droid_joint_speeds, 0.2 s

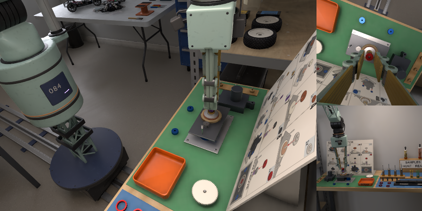R joints -3 43 95 0 41 -9, 854 37 123, 0 0 -100, -21 98 0, 29. Torso joints 167. Camera 998 -371 475, -48 60 -65, 84 51 -15

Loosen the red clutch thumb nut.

[0.00, 0.01, 0.00, 0.00, 0.00, 1.46, 0.84, 0.000]
